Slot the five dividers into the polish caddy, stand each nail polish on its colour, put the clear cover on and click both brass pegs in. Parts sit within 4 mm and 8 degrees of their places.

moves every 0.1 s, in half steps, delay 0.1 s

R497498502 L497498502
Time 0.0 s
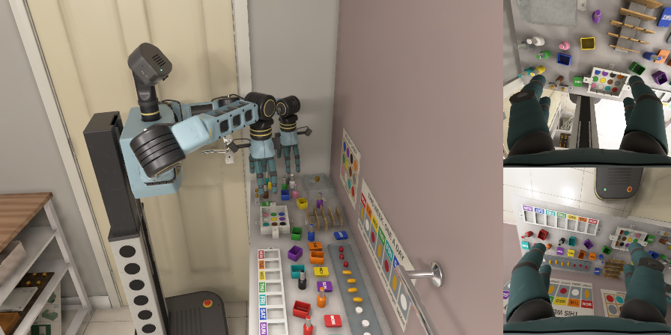C528 R498627476500600500480500598112t519434631i519566631m481566631r481434631e442578424 L522655555499600500521500402112t519566631i519434631m481434631r481566631e466615605

R497494502 L497494502
R497484502e503484501 L497484502e501486497
R497470502e503468501 L497470502e501470497
R497452502e503452501 L497452502e501454497
R497438502e502442503 L497440502e501442497
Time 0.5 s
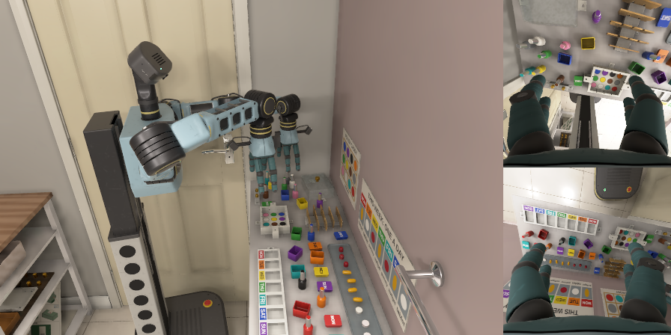C528 R498625476500600500480500598112t519434631i519566631m481566631r481434631e442576424 L522652555499600500521501402112t519566631i519434631m481434631r481566631e466613605

R497430502e500438504 L497430502e500436496
R498434501e500440504 L497434502e500438496
R498442501e501444502 L497442502e501446497
R497446502e501446502 L498446501e501448497
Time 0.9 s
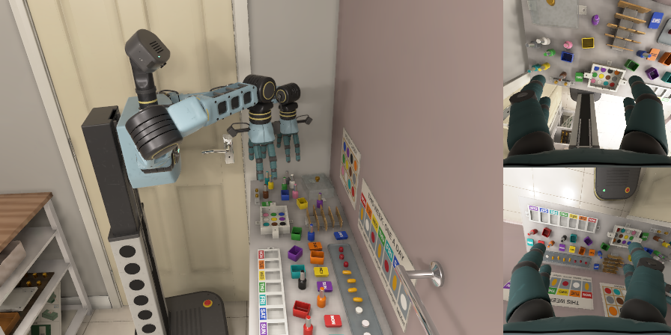C528 R498615476500600500480500598112t519434631i519566631m481566631r481434631e441566425 L522642555499600500521501402112t519566631i519434631m481434631r481566631e466603605

R497446502e501446502 L498446501e501448497
R497448502e501448502 L498448501e501448497
R496450500e503450501 L497450502e501450497
R496448500e503448501 L497450502e501450497
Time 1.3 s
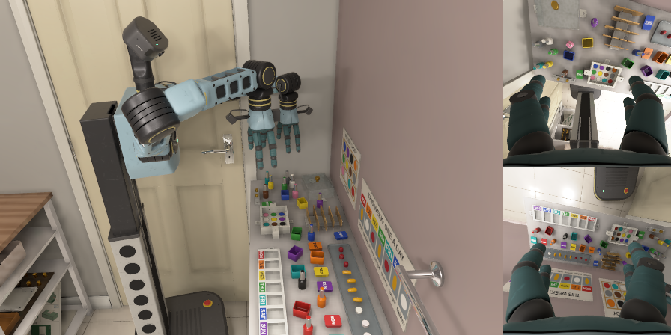C528 R498606476500600500480500598112t519434631i519566631m481566631r481434631e441557425 L523633555499600500521500402112t519566631i519434631m481434631r481566631e466594605

R497448502e503446501 L497448502e501450497
R497450502e503446501 L497450502e500450500
R497460502e504452500 L496460500e500456500
Re504468500 L497476502e500470500
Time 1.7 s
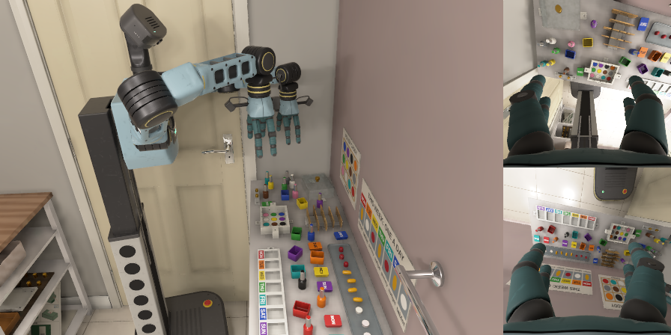C528 R498597476500600500480500598112t519434631i519566631m481566631r481434631e441548425 L523625555499600500521500402112t519566631i519434631m481434631r481566631e466585605

hold
L497496502
hold
hold
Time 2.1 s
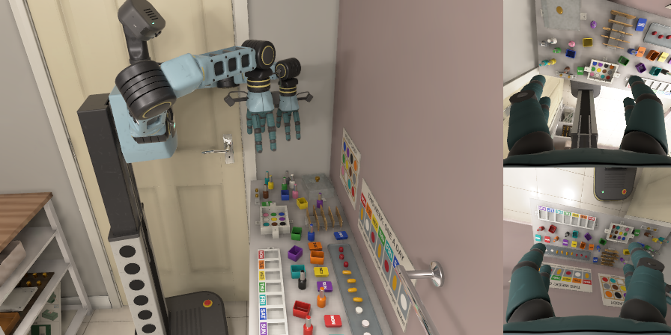C528 R498595476500600500480500598112t519434631i519566631m481566631r481434631e442545424 L523622555499600500521500402112t519566631i519434631m481434631r481566631e466582605

R497496502
hold
B500498499
B501492493
B502482485
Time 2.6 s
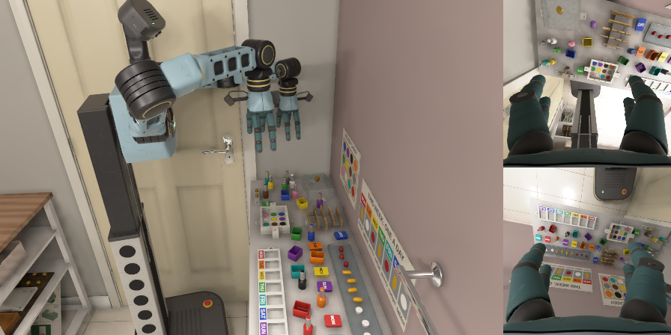C528 R498594476500600500480500598112t519434631i519566631m481566631r481434631e441545424 L523622555499600500521500402112t519566631i519434631m481434631r481566631e466582605

B503471476
B504461468
B504453461
B505448457
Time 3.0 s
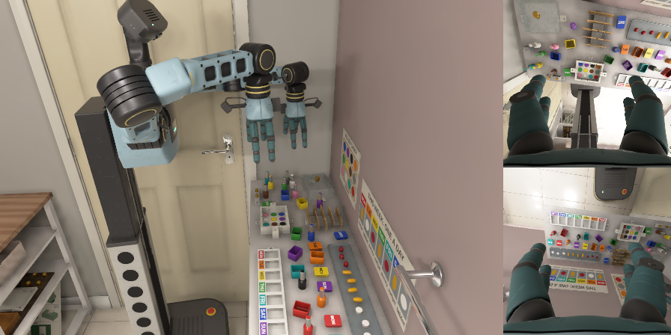C528 R497594451500600500490500599112t519434631i519566631m481566631r481434631e435545404 L529622527499600500511500401112t519566631i519434631m481434631r481566631e477582581

B505445455
B505445454
B504447455
B504451459
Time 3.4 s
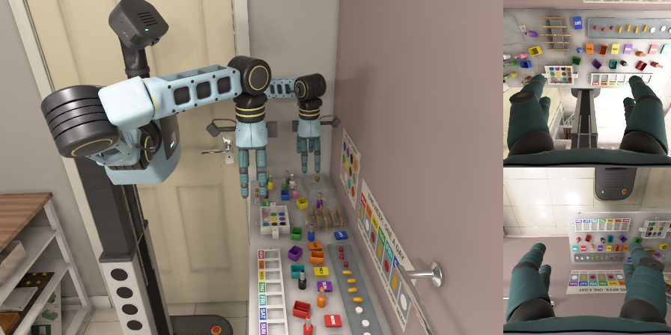C528 R492595418500600500501500600112t519434631i519566631m481566631r481434631e427545383 L533622490499600501500501400112t519566631i519434631m481434631r481566631e487582556

B504456464
B503464471
B503474478
B502485487
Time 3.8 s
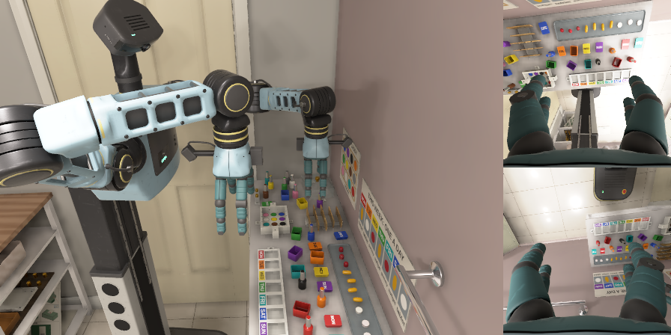C528 R484595392500600501511499599112t519434631i519566631m481566631r481434631e416544362 L532622459499600501490501401112t519566631i519434631m481434631r481566631e494582527

hold
hold
hold
hold
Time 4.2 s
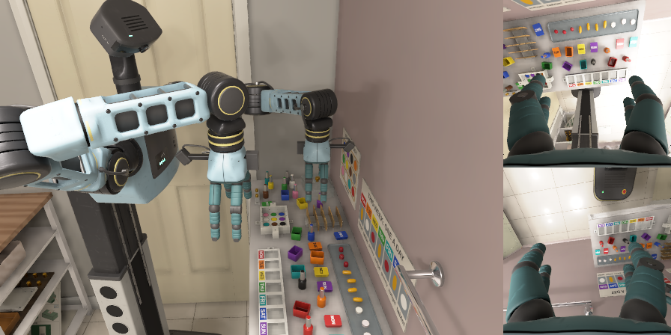C528 R483594390500600500513500599112t519434631i519566631m481566631r481434631e413544359 L532622456499600500488500401112t519566631i519434631m481434631r481566631e495582522

hold
hold
hold
hold
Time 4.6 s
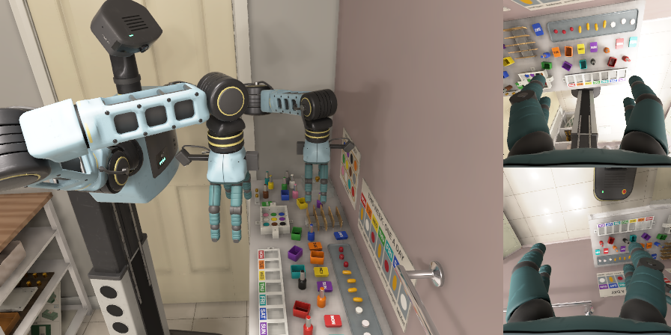C528 R483595389500600501513499599112t519434631i519566631m481566631r481434631e413545358 L532622455499600501488501401112t519566631i519434631m481434631r481566631e495582521

hold
hold
hold
hold
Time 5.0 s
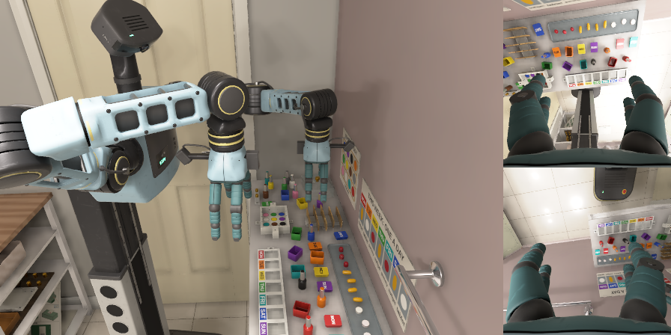C528 R483594390500600500513500599112t519434631i519566631m481566631r481434631e413544358 L532622456499600500488500401112t519566631i519434631m481434631r481566631e495582521

hold
L494502499497498502500
L484508489488496507500
L464518469474490519500
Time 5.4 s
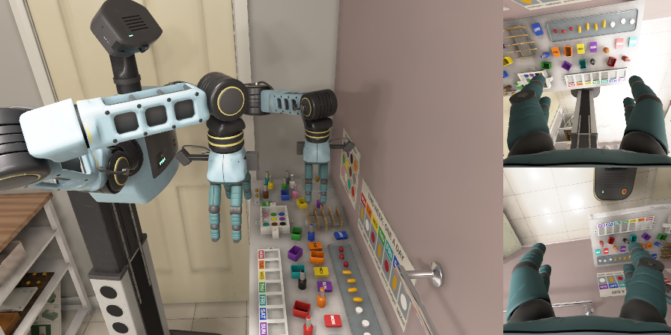C528 R483594389500600500513500599112t519434631i519566631m481566631r481434631e413545358 L532622455499600500489500401112t519566631i519434631m481434631r481566631e495582521

L439524441457484534500e501538513
L416520416440472552500e499556522
L397502400427460572500e496572531
L386470394417446597500e490592540
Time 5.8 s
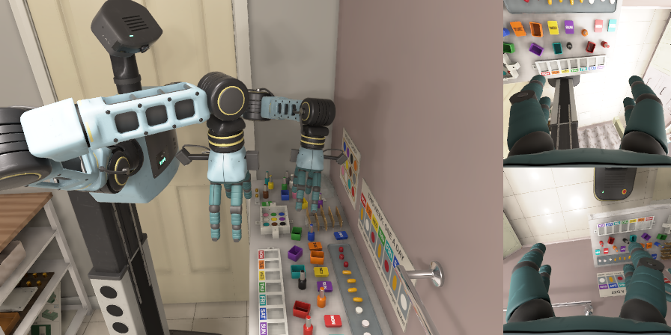C528 R483594389500600500513500599112t519434631i519566631m481566631r481434631e413545358 L522625444480595474502474403112t519566631i519434631m481434631r481566631e495587523

L391426401412434624500e480606548
L417378425413424651500e469618555
L463340464420420680500e452626563
L527324516425424708500e436630571
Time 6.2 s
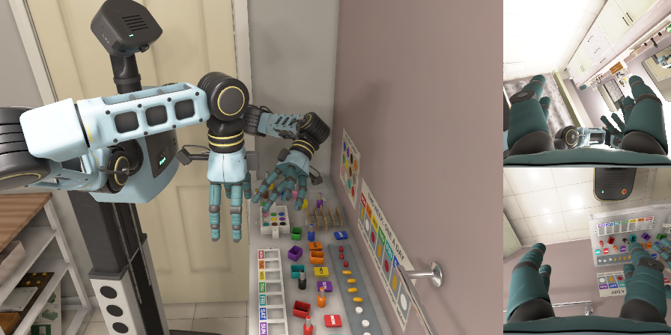C528 R483594389500600500513500599112t519434631i519566631m481566631r481434631e413545358 L504612426450542424562456435112t519566631i519434631m481434631r481566631e493603531

L595338575430434731500e418630576
L653384631432448748500e401624579
L687456678431466758500
L691542706426482762500
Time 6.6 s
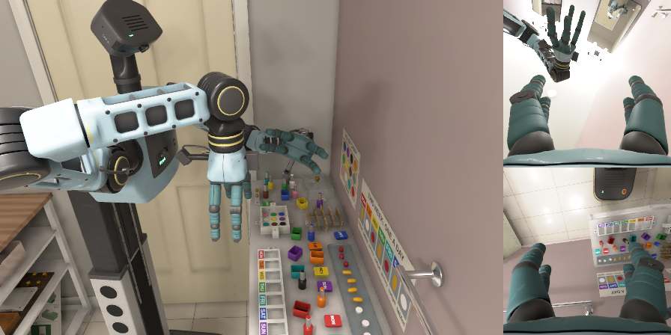C528 R483594389500600500513500599112t519434631i519566631m481566631r481434631e413545358 L520584437489459410582548468112t519566631i519434631m481434631r481566631e482623544

L664622711421494758500
L611688699417498751500
L552722680426494731500
L497722660443482699500e367522570
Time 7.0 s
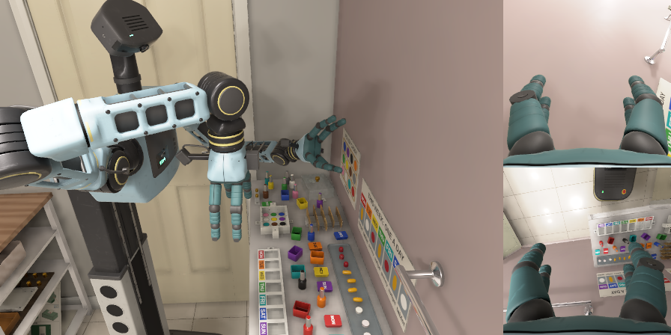C528 R483594389500600500513500599112t519434631i519566631m481566631r481434631e413545358 L548604472564465431473573438112t519566631i519434631m481434631r481566631e460637559

L461696652468470660500e382506560
L442662648490460627500e397496551
L435632645505456601500e412488544
L429604635510454583500e429482538
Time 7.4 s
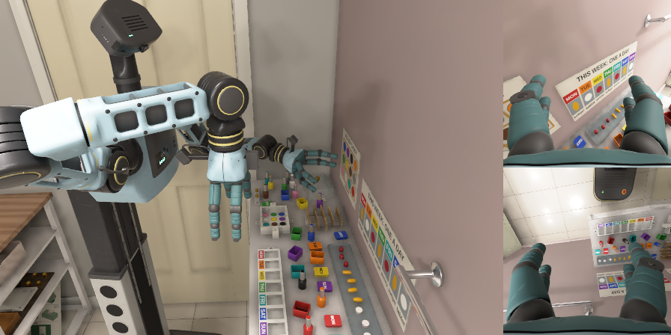C528 R483594389500600500513500599112t519434631i519566631m481566631r481434631e413545358 L544637498581522445442516420112t519566631i519434631m481434631r481566631e440639571

L430580622512456568500e442480532
L433560604512460556500e455480526
L443542583511466543500e467484519
L457528560509474530500e478488514
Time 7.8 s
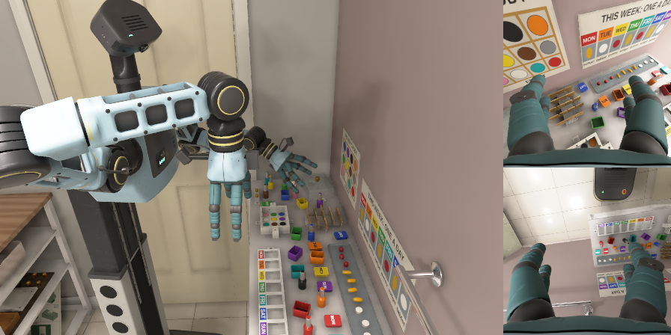C528 R483594389500600500513500599112t519434631i519566631m481566631r481434631e413544358 L533651518576555466459501409112t519566631i519434631m481434631r481566631e429635577

L473516536506484517500
hold
hold
hold
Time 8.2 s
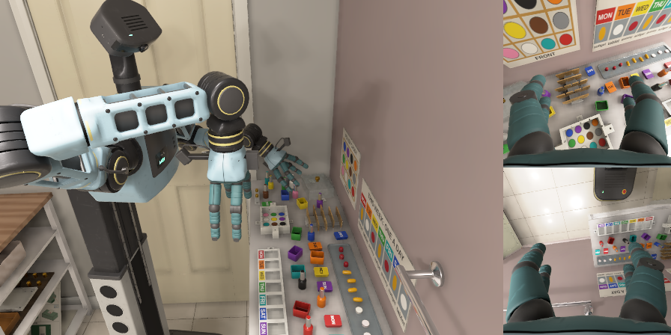C528 R483594389500600500513500599112t519434631i519566631m481566631r481434631e414544358 L528654524572564475467500406112t519566631i519434631m481434631r481566631e425634579

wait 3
L497498502
hold
L497498502
hold
hold
B502501500
B510503498
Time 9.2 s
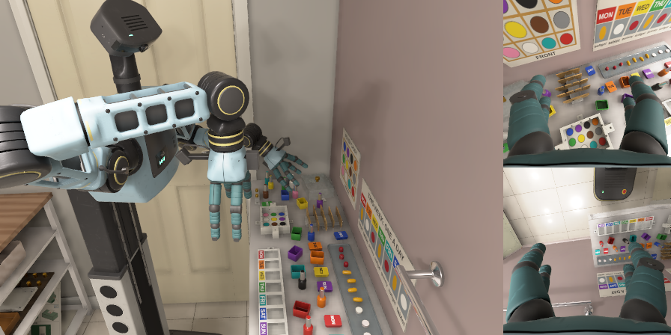C528 R483594389500600500513500599112t519434631i519566631m481566631r481434631e414544358 L528654524572564475467500406112t519566631i519434631m481434631r481566631e426633579

L498500501 B520506497
B524507496
B516505497
hold
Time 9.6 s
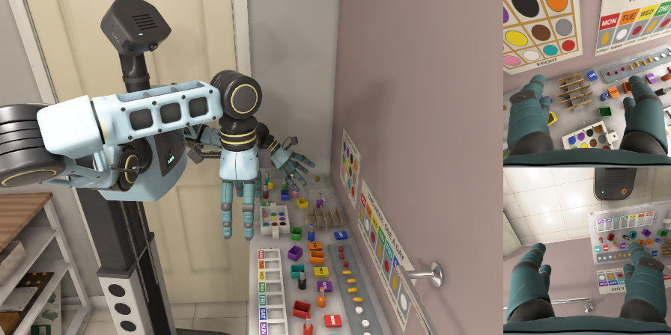C528 R492595390499600500514500599112t519434631i519566631m481566631r481434631e421544360 L538655524572565474466500406112t519566631i519434631m481434631r481566631e435633580

hold
hold
hold
hold
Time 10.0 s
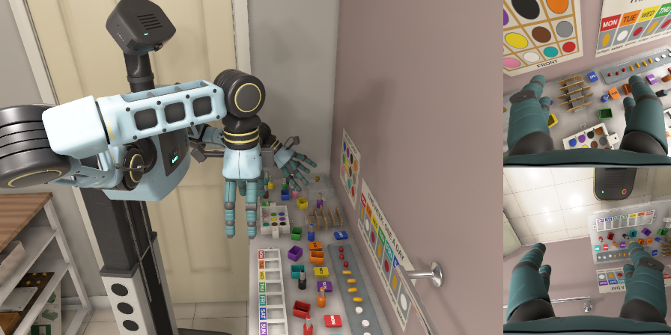C528 R489594390501600500514500599112t519434631i519566631m481566631r481434631e420545359 L535653524572564474466500406112t519566631i519434631m481434631r481566631e434633580

hold
hold
hold
hold
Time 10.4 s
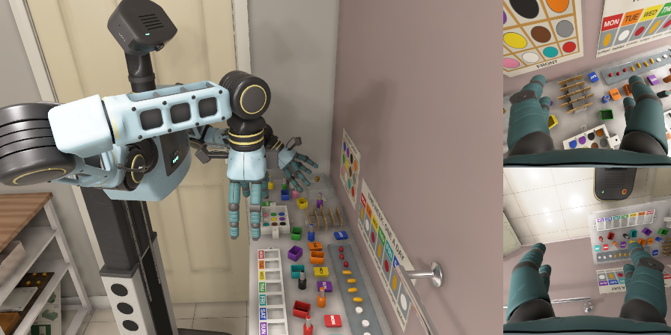C528 R492595390499600500514500599112t519434631i519566631m481566631r481434631e421544360 L538654524572564474466500406112t519566631i519434631m481434631r481566631e435633580

hold
hold
hold
L501500502t500499500i500501500m500501500r500499500
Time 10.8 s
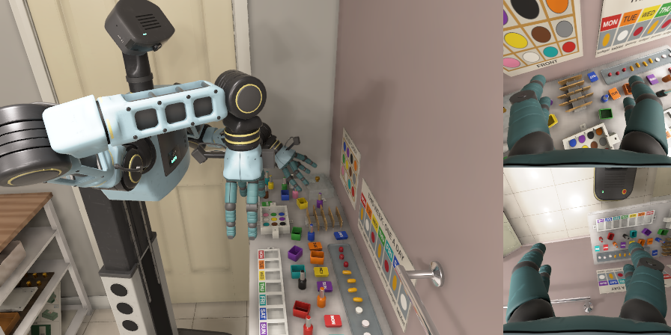C528 R490594390500600500514500599112t519434631i519566631m481566631r481434631e421544360 L536654524572564474466500406112t519566631i519434631m481434631r481566631e434633580

L498490501t500488500i500512500m500512500r500488500
L496482500
L499484503504506502500t500489500i500511500m500511500r500489500
L505496504509514506500t500489500i500511500m500511500r500489500
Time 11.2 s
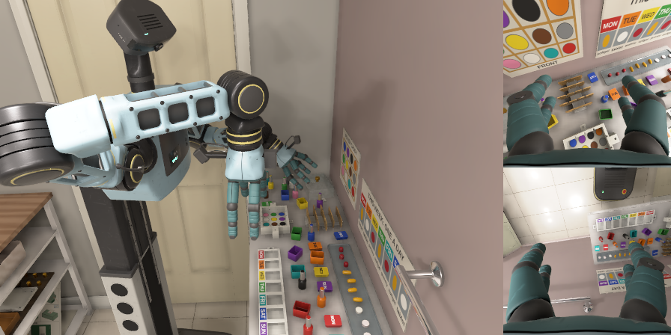C528 R491594390500600500514500599112t519434631i519566631m481566631r481434631e421544360 L537652524572564474466500406095t519555631i519444631m481444631r481556631e435633580

L510512505513520509500t500489500i500511500m500511500r500489500
L511528507516524511500t500489500i500511500m500511500r500489500
L510534508517524513500t500489500i500510500m500510500r500489500
L507536507517526513500t500489500i500511500m500511500r500489500
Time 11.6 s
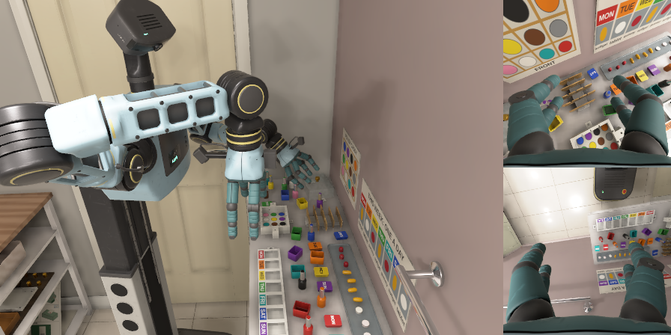C528 R491594390500600500514500599112t519434631i519566631m481566631r481434631e421544360 L538655525566570471456505410070t519542631i519456631m481456632r481544631e440630583

L506534506517526513500t500489500i500511500m500511500r500489500
L506532506516526511500t500488500i500511500m500511500r500489500
L508532505516526511500t500488500i500512500m500512500r500488500
L507532503516526511500t500487500i500512500m500512500r500488500
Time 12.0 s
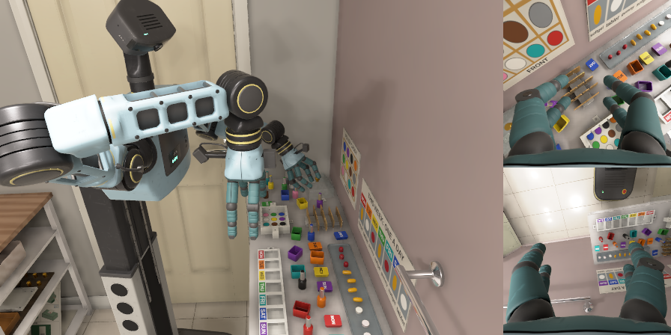C528 R491594390500600500514500599112t519434631i519566631m481566631r481434631e421544360 L540661526556577470442510419044t519528632i519468632m481468632r481532632e446627585

L507532503517526513500t500488499i500513499m500513499r500487499
L507530503517526513500t500494499i500513499m500513499r500488499
L508530505517524513500t500496500i500506500m500506500r500494500
L508530505517524513500t500498500i500505500m500505500r500495500
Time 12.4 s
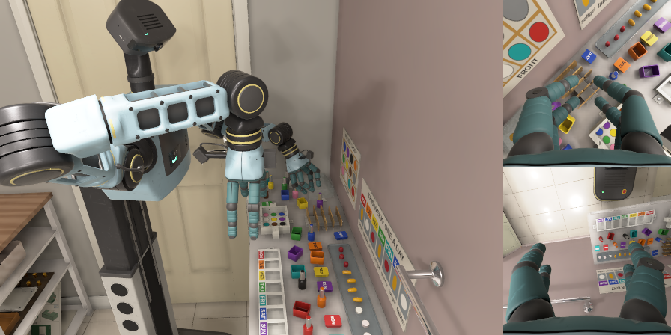C528 R491594390500600500514500599112t519434631i519566631m481566631r481434631e421544360 L541667526546584470430513430018t519516631i519482631m481482631r481518631e452626585

L507528503516526511500t500495499i500506498m500506498r500493498
L507528503516526511500t500499500i500501500m500501500r500499500
L507528503517526513500i500501500m500501500r500499500
L508530505517524513500
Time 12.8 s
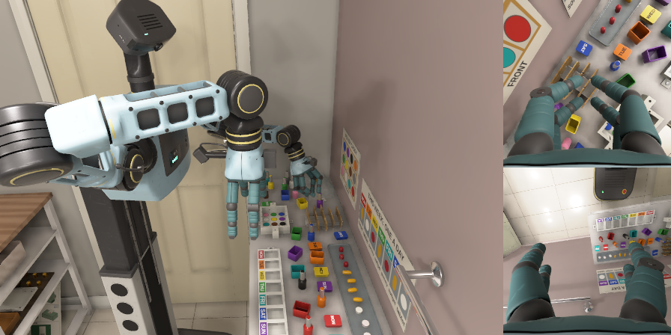C528 R491594390500600500514500599112t519434631i519566631m481566631r481434631e420544360 L542672526535589472420514442011t519513631i519486631m481486631r481514631e457626583

L507530503517526513500
L507528503516526511500
L508528502516526511500
L508530502516524511500
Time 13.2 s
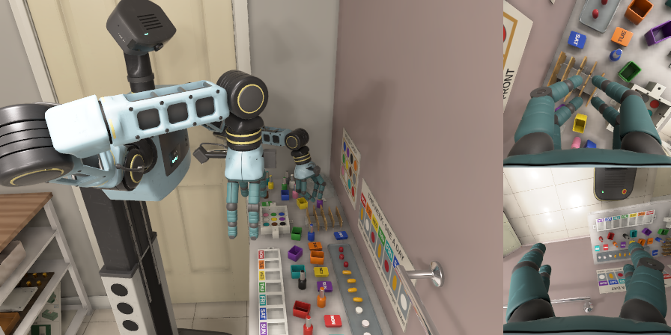C528 R491594390500600500514500599112t519434631i519566631m481566631r481434631e420544360 L544677527525594477411513456012t519514631i519486631m481486631r481514631e463626579

L508530502516524511500
L508532502519526512500
L508532502519526512500
L508532502517526513500
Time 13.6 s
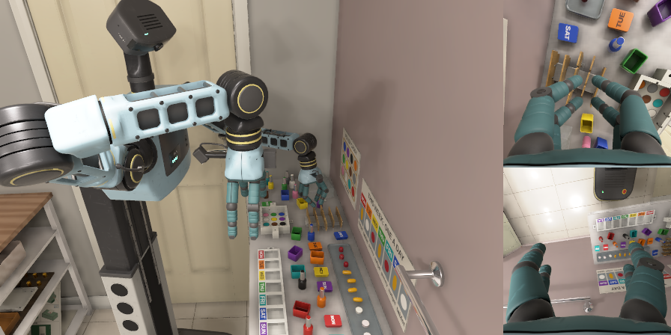C528 R491594390500600500514500599112t519434631i519566631m481566631r481434631e420545360 L545683527515597484405510471012t519514631i519486631m481486631r481514631e469627575

L507534503516524511500
L507536503516524511500
L507538503516526511500
L507540500516524511500
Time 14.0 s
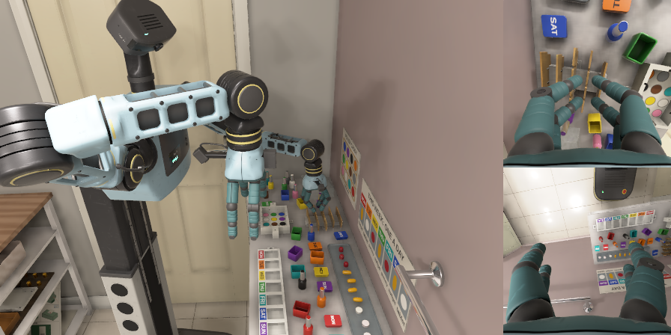C528 R491594390500600500514500599112t519434631i519566631m481566631r481434631e420545360 L546689528506599492401505486012t519514631i519486631m481486631r481514631e475627569

L506540501515520509500
L503538501511516507500
L500534500
L498528501503506501500
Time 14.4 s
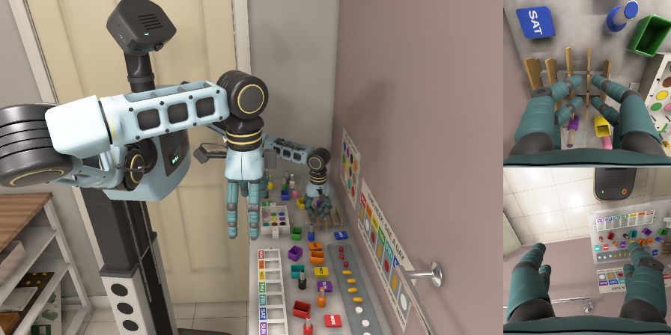C528 R491594390500600500514500599112t519434631i519566631m481566631r481434631e420545360 L547697528500600499400500498012t519514631i519486631m481486631r481514631e480628562

hold
hold
L498502501
hold
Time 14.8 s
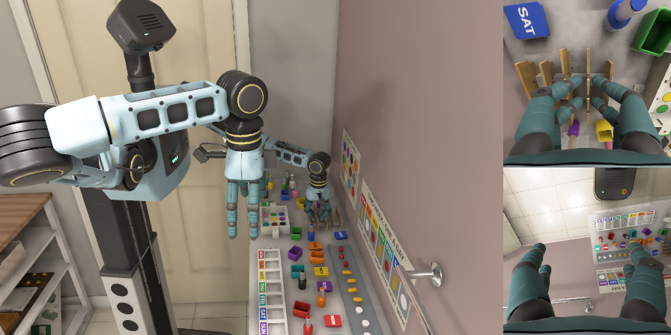C528 R491594390500600500514500599112t519434631i519566631m481566631r481434631e420545360 L547699528500600500400500500012t519514631i519486631m481486631r481514631e480628561

hold
hold
hold
L500498500e492520479
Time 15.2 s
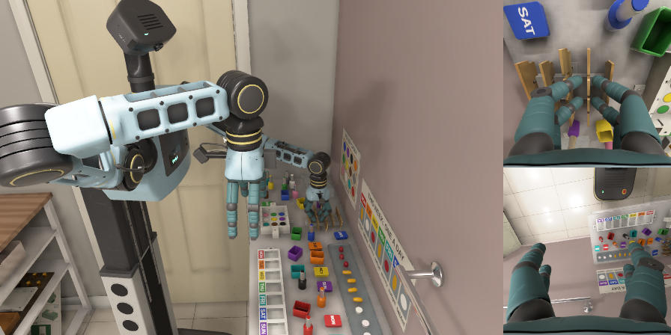C528 R491594390500600500514500599112t519434631i519566631m481566631r481434631e420545360 L547699528500600500400500500012t519514631i519486631m481486631r481514631e480628561

Le482534464
L500498500e475544449
L498498501e474544443
Le475540438
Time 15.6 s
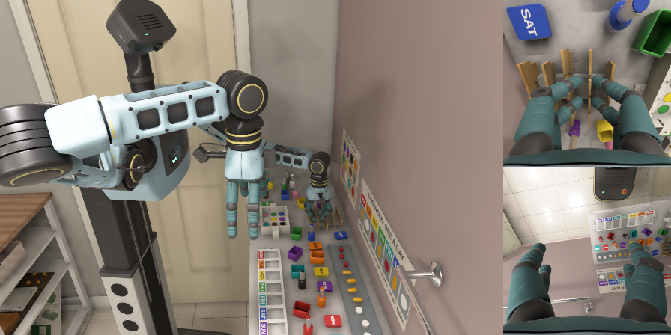C528 R491594390500600500514500599112t519434631i519566631m481566631r481434631e420545360 L548699528500600499400500500012t519514631i519486631m481486631r481514631e477632557

Lm500499500e478536436
Le484524449
hold
hold
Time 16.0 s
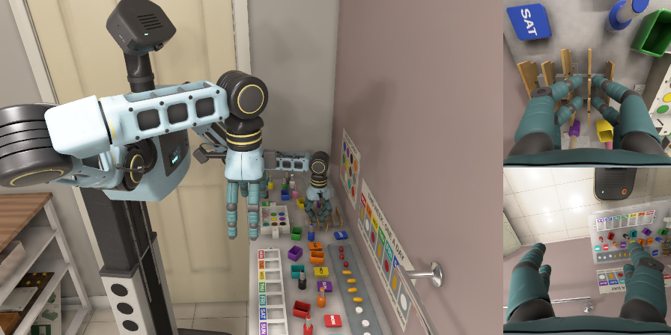C528 R491594390500600500514500599112t519434631i519566631m481566631r481434631e420545360 L547699528499600499400499500012t519514631i519486631m481486631r481514631e473639547

hold
hold
L497498502
L495498503502498499500
hold
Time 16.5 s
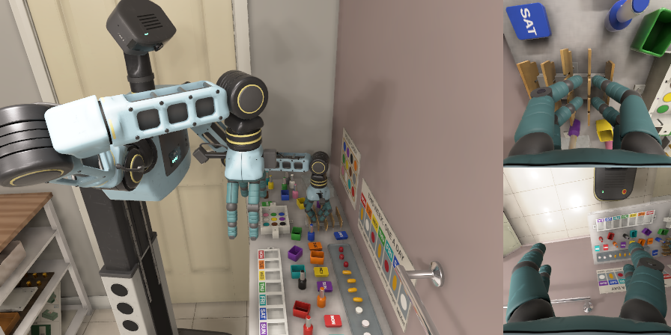C528 R491594390500600500514500599112t519434631i519566631m481566631r481434631e420545360 L547699528500600500400500499012t519514631i519486631m481486631r481514631e473639546

hold
hold
Lt500495500i500504500m500504500r500496500
Lr500495500
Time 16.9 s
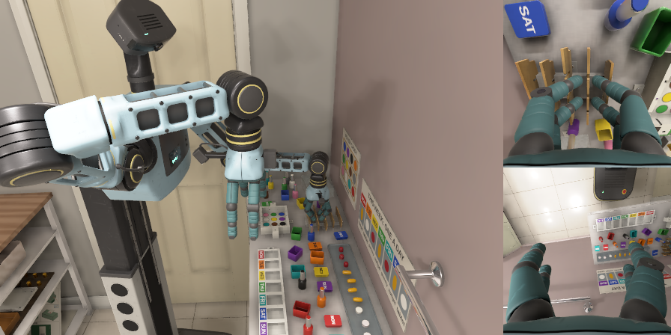C528 R491594390500600500514500599112t519434631i519566631m481566631r481434631e420545360 L547699528500600501400500499011t519514631i519486631m481486631r481514631e472640546

Lt500495500i500505500m500504500
Lt500495500i500505500m500504500r500495500
Lt500495500i500505500m500504500r500495500
Lt500499500i500499500m500504500r500495500
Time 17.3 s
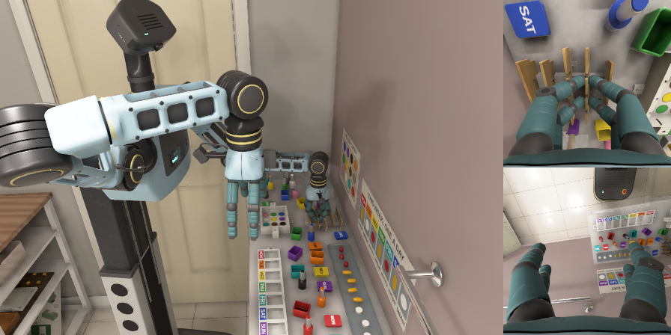C528 R491594390500600500514500599112t519434631i519566631m481566631r481434631e420545360 L547699528500600501400500499001t519508632i519491632m481490631r481508631e473640546

Lt500497498i500505498m500504498r500496498
Lt500491495i500515493m500513494r500488494
Lt500485492i500523487m500521488r500480488
Lt500485492i500524486m500523487r500478487
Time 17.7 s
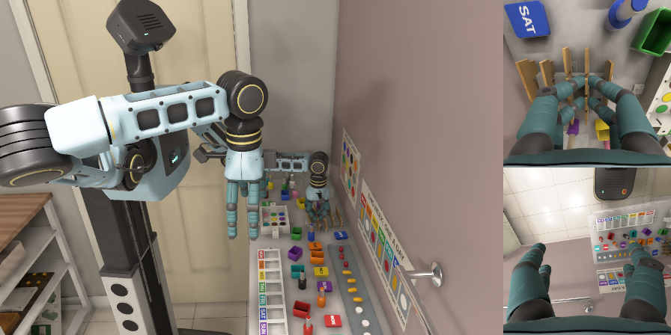C528 R491594390500600500514500599112t519434631i519566631m481566631r481434631e420545360 L547699528500600501400500499000t519507631i519492631m481492631r481507631e473640546

L497496499
L497482499i500523487m500521488
L497466499
L497444502
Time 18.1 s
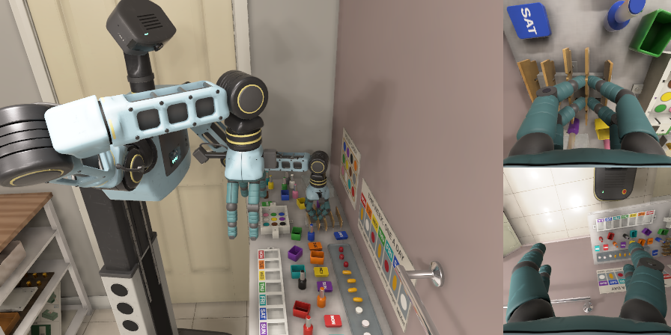C528 R491594390500600500514500599112t519434631i519566631m481566631r481434631e420545360 L547698528500600501400500499000t519506630i519492631m481492630r481506630e472640546

L492430503
L460438504
L421458505
L387482508
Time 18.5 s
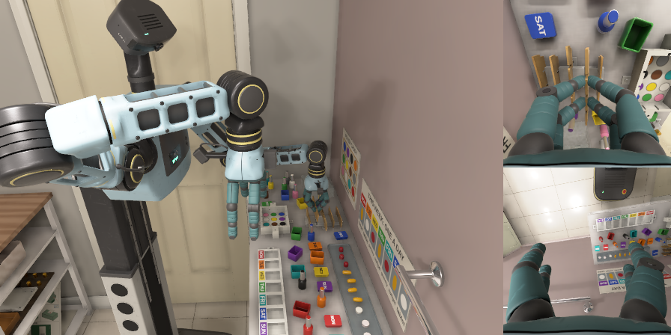C528 R491594390500600500514500599112t519434631i519566631m481566631r481434631e420545360 L544687528501600500400501499000t519506630i519492631m481492630r481506630e471640548

L369498509
L362508509
L364514510
L391524507
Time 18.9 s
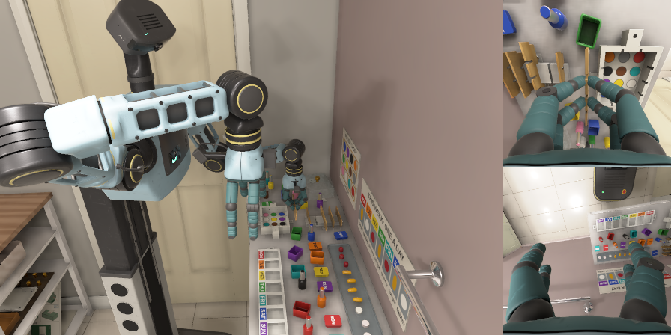C528 R491594390500600500514500599112t519434631i519566631m481566631r481434631e420544360 L521687530501600501400501498000t519506630i519492631m481492630r481506630e450646556

L425530505
L460528504
L482516502
L494506502
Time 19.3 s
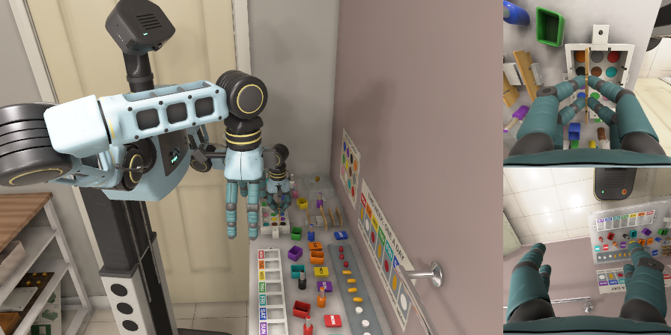C528 R491594390500600500514500599112t519434631i519566631m481566631r481434631e421544360 L511691530501600501400501498000t519506630i519492631m481492630r481506630e441647558

hold
hold
hold
hold
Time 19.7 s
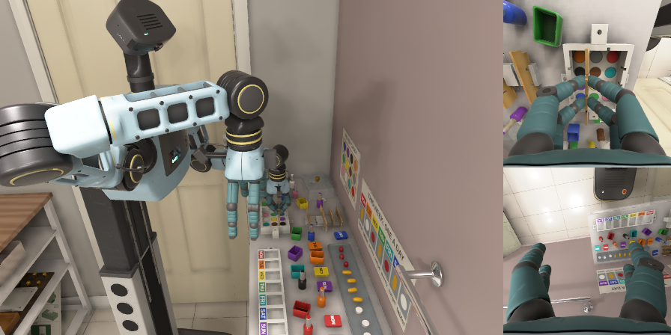C528 R491594390500600500514500599112t519434631i519566631m481566631r481434631e421544360 L511691530500600501400500498000t519506630i519492631m481492630r481506630e441647558

hold
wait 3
L497500502500500496500
L497500502499500491500
L495500503500500488500
